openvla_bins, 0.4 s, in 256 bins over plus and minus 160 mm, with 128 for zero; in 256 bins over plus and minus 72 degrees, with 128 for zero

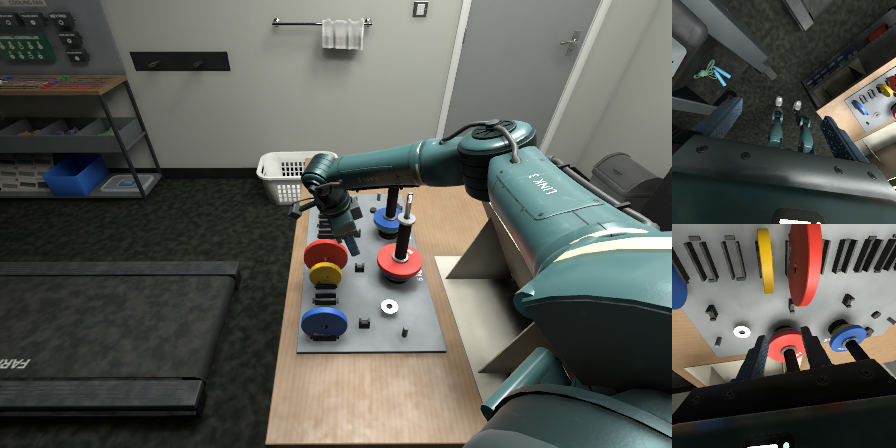R 35 41 760, 29 63 72, -23 -68 69, 46. L -451 -14 278, 0 78 63, 81 -37 46, 110. Base. Head -36 39. Camera 659, 0 -78 -63

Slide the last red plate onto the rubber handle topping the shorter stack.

107 106 145 117 115 168 107 128 128 128 128 128 128 255 128 128 128 128 128
